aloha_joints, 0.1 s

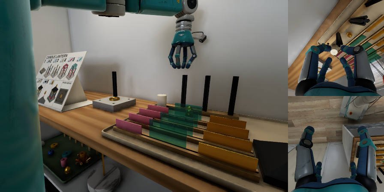R joints 107 78 -68 120 121 -99 10, 354 -247 1051, 0 0 -100, 50 86 0, 126, tips 0 -73 123, 72 0 123, 0 72 123, -72 0 123. L joints 103 60 -90 54 -72 95 -58, 590 398 995, 0 1 -100, 30 -95 -1, 36, tips 0 25 123, 25 0 123, 0 -24 123, -25 0 123. Torso joints 342. Base. Head 51 12. Camera 137 73 985, 61 76 -21, 78 -63 0
[1.801, 1.047, -1.571, 0.938, -1.252, 1.662, -1.016, 0.28, 0.000, 0.025, 0.123, 0.025, 0.000, 0.123, 0.000, -0.024, 0.123, -0.025, 0.000, 0.123, 1.871, 1.354, -1.186, 2.100, 2.108, -1.722, 0.176, 1.00, 0.000, -0.073, 0.123, 0.072, 0.000, 0.123, 0.000, 0.072, 0.123, -0.072, 0.000, 0.123, 0.342, 0.000, 0.000, 0.000, 0.895, 0.213]

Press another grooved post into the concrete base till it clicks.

[1.781, 1.014, -1.567, 0.937, -1.253, 1.633, -0.991, 0.29, 0.000, 0.026, 0.123, 0.025, 0.000, 0.123, 0.000, -0.025, 0.123, -0.025, 0.000, 0.123, 1.871, 1.354, -1.186, 2.100, 2.109, -1.722, 0.176, 1.00, 0.000, -0.073, 0.123, 0.072, 0.000, 0.123, 0.000, 0.072, 0.123, -0.072, 0.000, 0.123, 0.342, 0.000, 0.000, 0.000, 0.895, 0.213]
